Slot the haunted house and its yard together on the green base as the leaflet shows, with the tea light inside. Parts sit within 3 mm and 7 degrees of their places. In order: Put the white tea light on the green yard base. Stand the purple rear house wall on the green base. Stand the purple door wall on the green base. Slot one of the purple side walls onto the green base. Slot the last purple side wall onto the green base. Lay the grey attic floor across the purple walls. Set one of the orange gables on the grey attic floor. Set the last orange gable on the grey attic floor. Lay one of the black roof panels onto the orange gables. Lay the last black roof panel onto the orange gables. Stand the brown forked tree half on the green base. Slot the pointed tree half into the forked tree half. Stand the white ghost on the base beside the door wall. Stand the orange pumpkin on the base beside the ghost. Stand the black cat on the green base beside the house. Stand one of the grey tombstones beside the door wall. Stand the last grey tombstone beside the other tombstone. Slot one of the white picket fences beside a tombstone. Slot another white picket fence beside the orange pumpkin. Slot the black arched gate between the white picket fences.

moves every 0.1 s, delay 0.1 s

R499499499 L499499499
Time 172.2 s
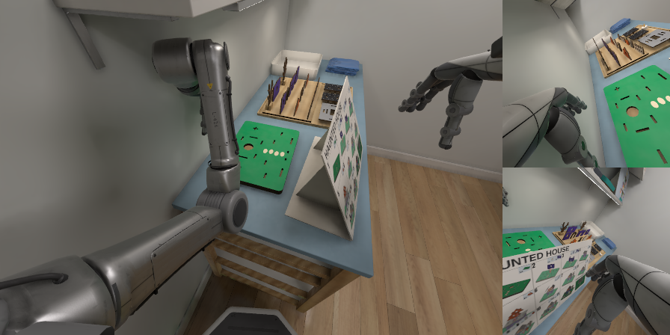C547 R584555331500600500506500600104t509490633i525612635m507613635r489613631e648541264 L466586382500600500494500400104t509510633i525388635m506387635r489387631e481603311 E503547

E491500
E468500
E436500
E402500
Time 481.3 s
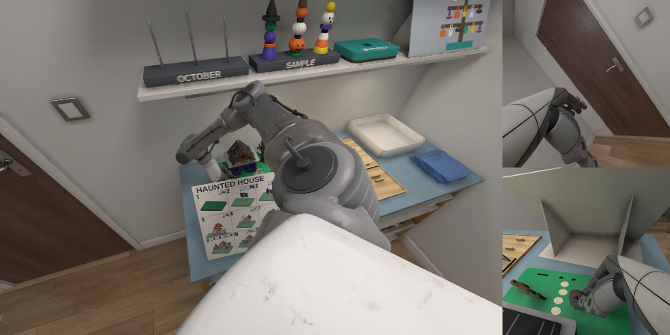C547 R476673393550578538526529408000t517544634i518559635m507549568r489546560e503571376 L353632217461589525575546453104t509510633i525388635m506387635r489387631e432614114 E442547

Rt503529486
Rt503529486
R501499499t503529486
Rt503529486
Rt503529486
Rt503529486
R501499500t503529486i506471484
Rt503529486
Rt503529486
Rt503529486
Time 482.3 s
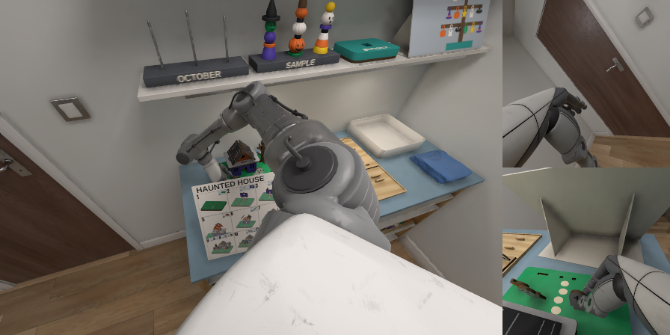C547 R476673394549578538526529408000t517544634i518559635m507549568r489546560e503571376 L353632217461589525575546453104t509510633i525388635m506387635r489387631e432614114 E442547

Rt503529486
Rt503529486
R501503499t503529486
R501507498t503529486
R501508497t503529486
R501506496t503529486
R502503496499500500500t503529486
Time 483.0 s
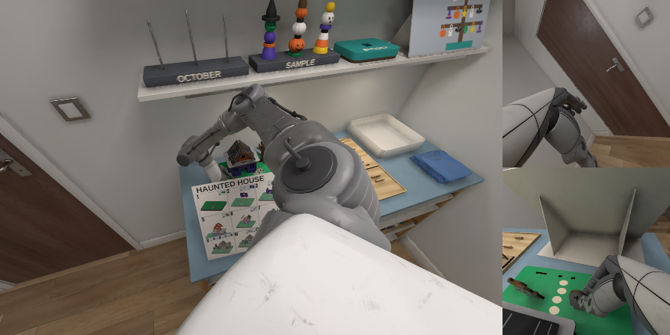C547 R476675393549578538526529408000t517544634i518559635m507549568r489546560e502573376 L353632217461589525575546453104t509510633i525388635m506387635r489387631e432614114 E442547

R502501496498500499500t503529486
R501499499494500498500t503529486
R500499503489500496500t503529486
R499499505486500495500t503529486
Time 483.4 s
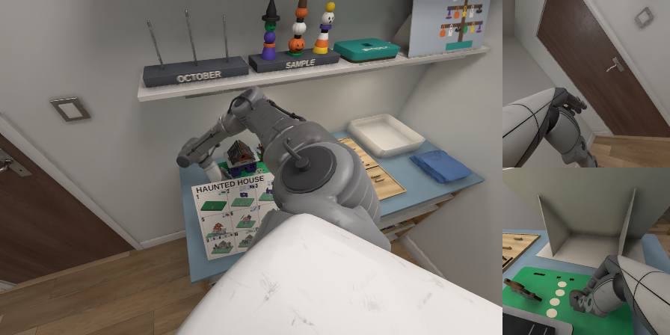C547 R477676392550579535527524407000t517544634i518559635m507549568r489546560e501575375 L353632217461589525575546453104t509510633i525388635m506387635r489387631e431614115 E442547

R498500506486500495500t503529486
R498502506488500496500t503529486
R499502505491500496500t503529486
R500501502495500497500t503529486
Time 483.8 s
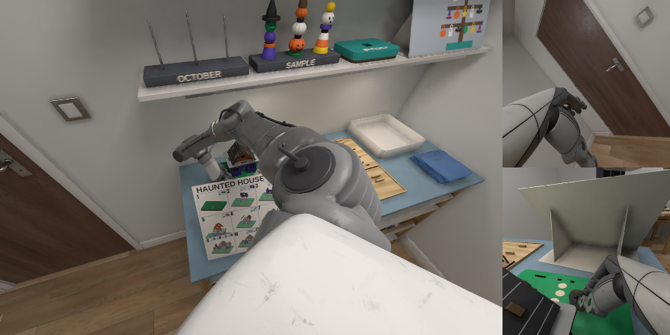C547 R476677394556581519527504404000t517544634i518559635m507549568r489546560e492583369 L353632217461589525575546453104t509510633i525388635m506387635r489387631e432614114 E442547

Rt503529486
Rt503529486
Rt503529486
Rt503529486
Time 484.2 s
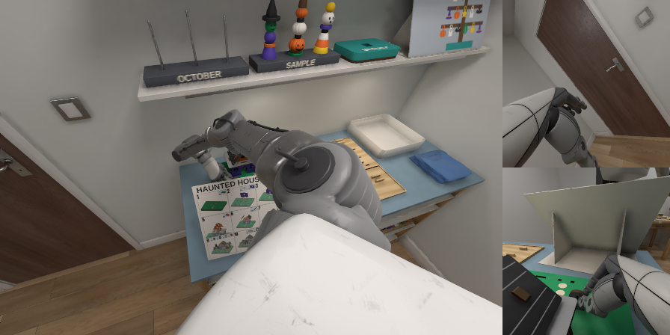C547 R476677395558580515527498404000t517544634i518559635m507549568r489546560e488587366 L353632217461589525575546453104t509510633i525388635m506387635r489387631e432614114 E442547

Rt503529486
Rt503529486
R501499500t503529486
R501500501t503529486
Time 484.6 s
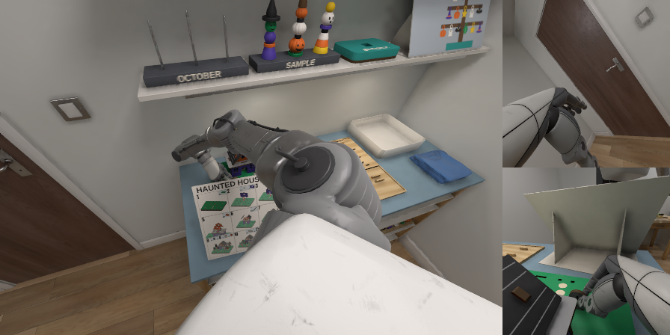C547 R476677395558580515527499404000t517544634i518559635m507549568r489546560e487587366 L353632217461589525575546453104t509510633i525388635m506387635r489387631e432614114 E442547

R501501500t503529486
R501501500t503529486
R501501500t503529486
R501500499t503529486
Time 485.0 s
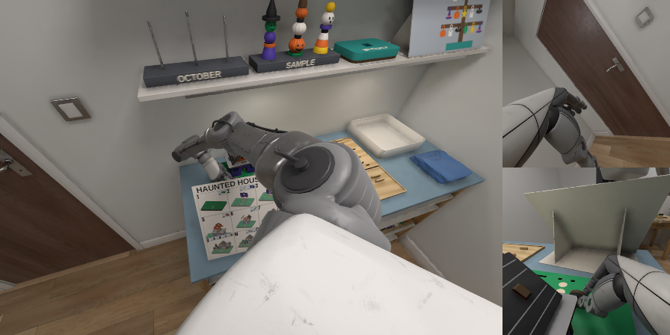C547 R476678396558580515527498404000t517544634i518559635m507549568r489546560e486588365 L353632217461589525575546453104t509510633i525388635m506387635r489387631e432614115 E442547

Rt503529486
Rt503529486
Rt503526488i505473486
Rt501512496i502487495
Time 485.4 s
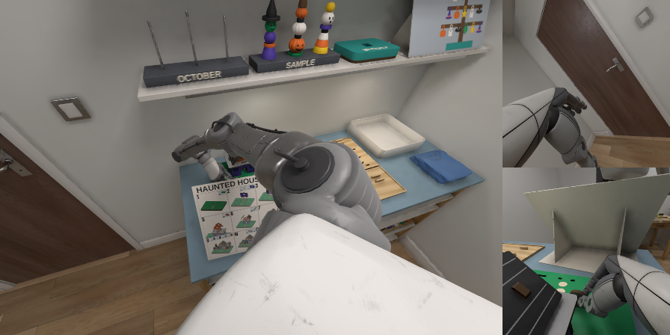C547 R476678396558580515527499404000t517544634i518559635m507549568r489546560e486588365 L353632217461589525575546453104t509510633i525388635m506387635r489387631e432614115 E442547

R502498499t500499500i499500500
R502498498
Ri500501500
Rt500500499
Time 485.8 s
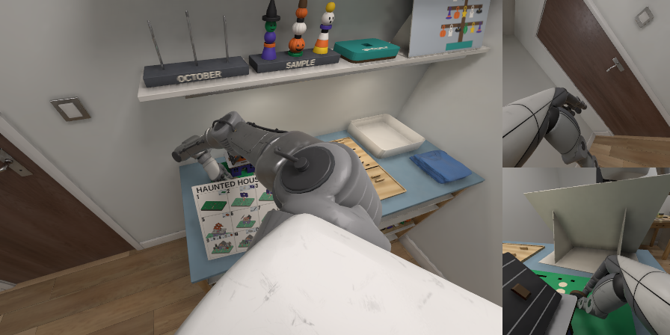C547 R476678395558580515527499404000t517541634i517561635m507549568r489546560e487588365 L353632217461589525575546453104t509510633i525388635m506387635r489387631e432614115 E442547

Rt500499499i500502499
R501498498t499494500i499506500m500500502r500499502
R501496498t499492501i499508500r500499505
R496490497i499505501m500499507r500498508
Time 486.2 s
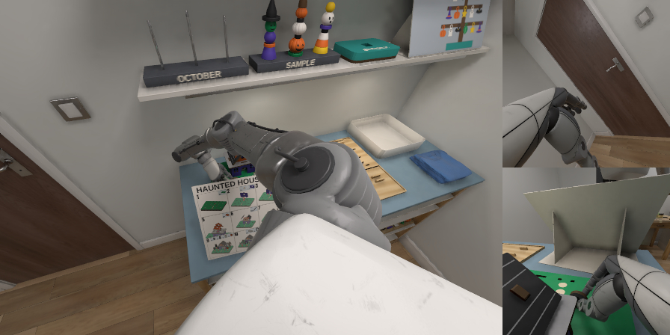C547 R476678395558580515527499404003t517538634i517565635m507549569r489546561e487588365 L353632217461589525575546453104t509510633i525388635m506387635r489387631e432614114 E442547

R490483495i500501500m500497506r500498507
R488476493499500501500t500499500m500499507r500499505e499479508
R490472492499500502500m499500506r500500503
R504474493499500503500m499501504r500500502
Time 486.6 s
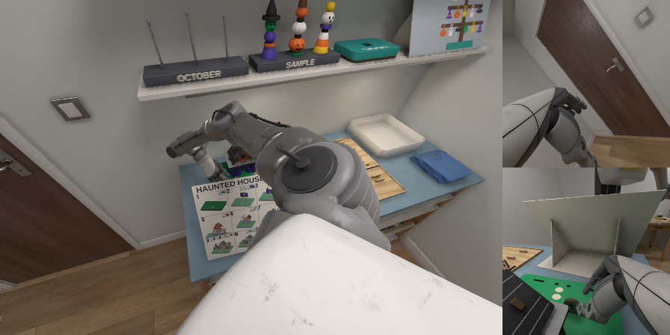C547 R472670393557581515528499404008t516533634i517568635m507546576r489544569e488581368 L353632217461589525575546453104t509510633i525388635m506387635r489387631e432613114 E442547

R522480494498501503500
R539488497497501505500m500500501
R550493499496501507500
R555497500496500508500
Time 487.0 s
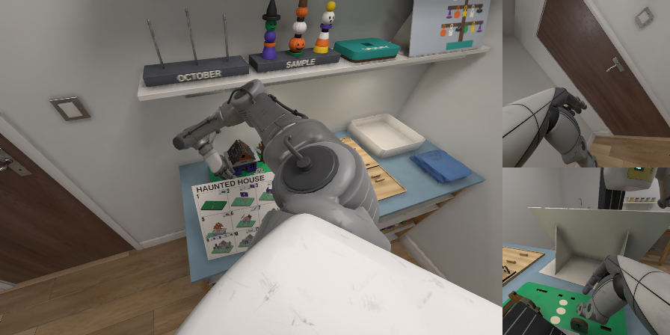C547 R482663391552585513528498404008t516533634i517568635m507547580r489544571e502570376 L353632217461589525575546453104t509510633i525388635m506387635r489387631e432613114 E442547

R556499500496500509500e552481508
R556499500495501509500e549480504
R555499500496501508500
R554499500496500507500
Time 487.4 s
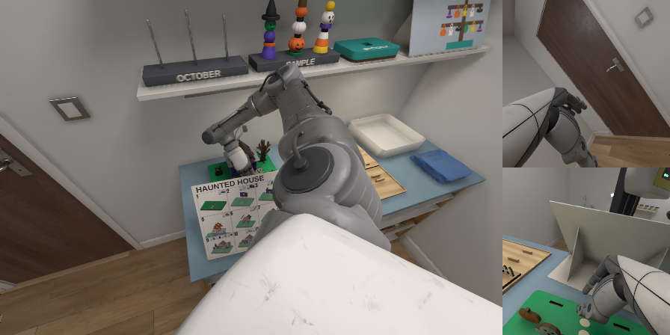C547 R504663391540591508528496404008t516533634i517568635m507547580r489544571e525561380 L353632217461589525575546453104t509510633i525388635m506387635r489387631e431613114 E442547

R554500500497500506500
R554500500497500505500
R554499499497500504500
R553499499
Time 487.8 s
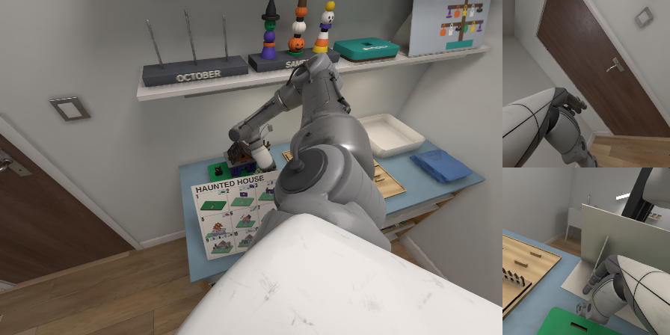C547 R527663391532595504529494404008t516533634i517568635m507547580r489544571e543554378 L352632217461589525575546453104t509510633i525388635m506387635r489387631e431613114 E442547

R552500499
R547500499499500500500e516491495
R539499499499500499500e511492496
R524499499
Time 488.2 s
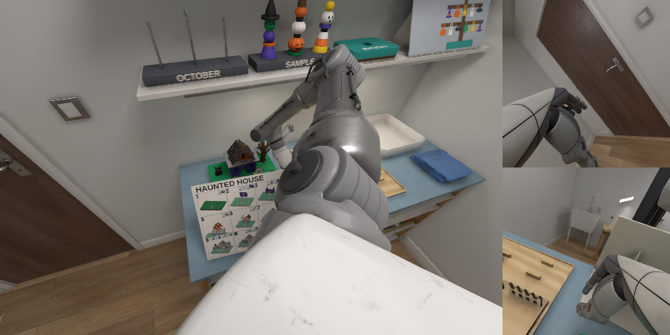C547 R548664391531595502529493405008t516533634i517568635m507547580r489544571e553549376 L352632217461589525575546453104t509510633i525388635m506387635r489387631e430613115 E442547

R510499499
hold
hold
hold
hold
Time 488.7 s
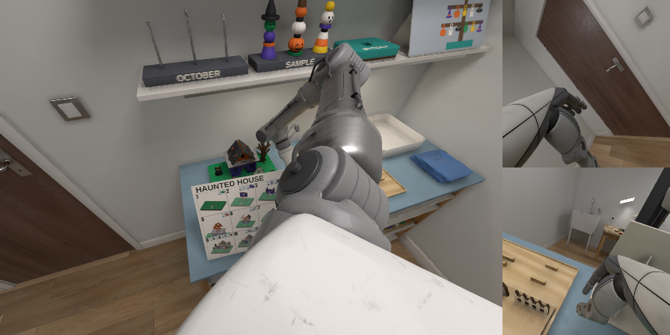C547 R552664391532595502529492404008t516533634i517568635m507547580r489544571e555548375 L352632217461589525575546453104t509510633i525388635m506387635r489387631e431614115 E442547

B499498500
B493490499
B484477498
B477468498
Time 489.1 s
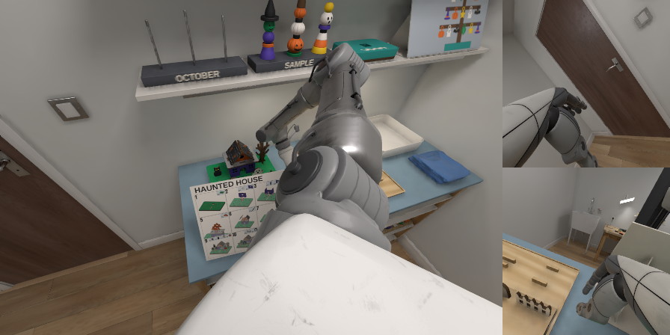C547 R553663392533594502529492404008t516533634i517568635m507547580r489544571e556548375 L353633217461589525575546453104t509510633i525388635m506387635r489387631e432613115 E442547

B475466498
B479471498
B489483498
hold
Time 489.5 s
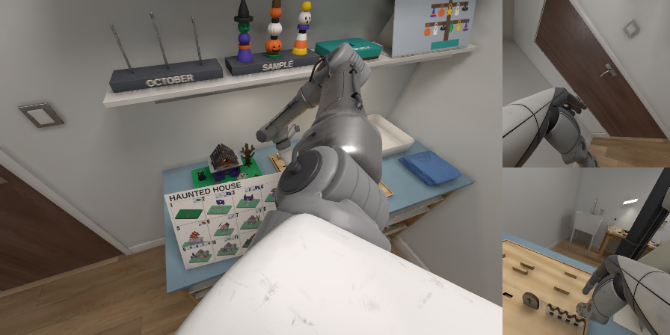C547 R551665391531595502529492405008t516533634i517568635m507547580r489544571e551548373 L351630216460588524574547453104t509510633i525388635m506387635r489387631e427613113 E442547

hold
hold
hold
hold
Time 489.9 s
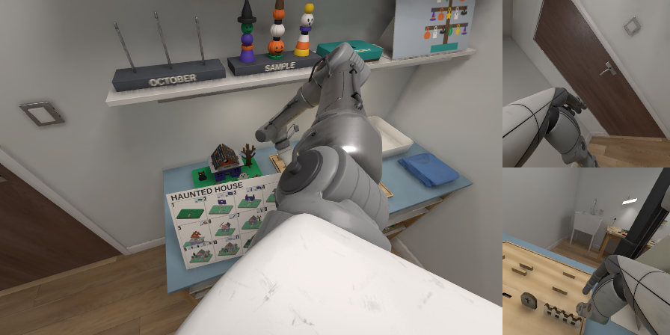C547 R553663391533595502529492404008t516533634i517568635m507547580r489544571e557548376 L353633217461589525575546453104t509510633i525388635m506387635r489387631e432613115 E442547

hold
hold
hold
hold
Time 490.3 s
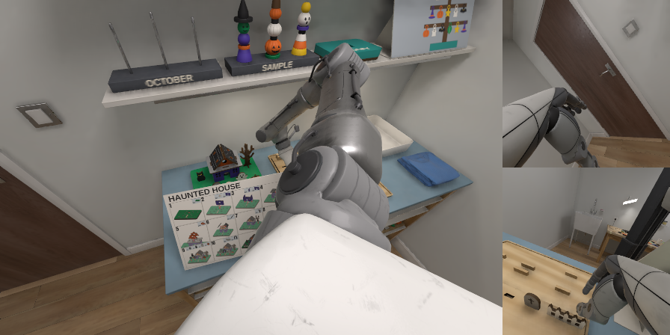C547 R552664391532595502529492404008t516533634i517568635m507547580r489544571e554548375 L352632217460589524575546453104t509510633i525388635m506387635r489387631e430614114 E442547

R512500502
R526502507500500499500
R535501513
R538498517500499499500
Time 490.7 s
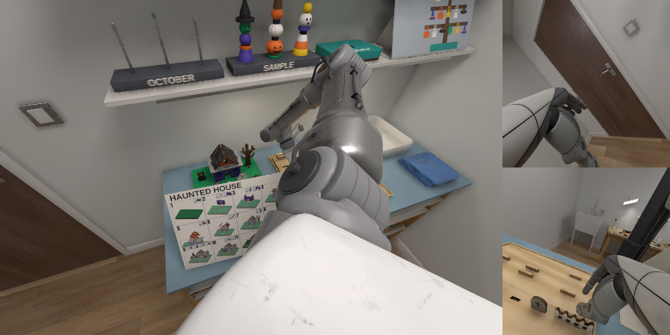C547 R559665394533594502529492404008t516533634i517568635m507547580r489544571e556549375 L352632217461589525575546453104t509510633i525388635m506387635r489387631e431614115 E442547

R536497518501499498500
R531498516
R522504511
R513509507
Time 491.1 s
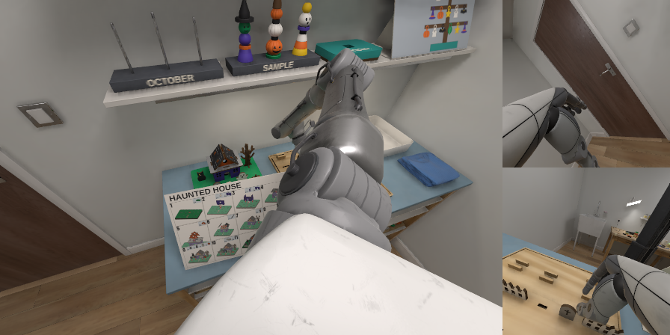C547 R573664401534594502529492405008t516533634i517568635m507547580r489544571e558551374 L352632217461589525575546453104t509510633i525388635m506387635r489387631e430614115 E442547

R506509502500499499500
R501505500
hold
R500500499
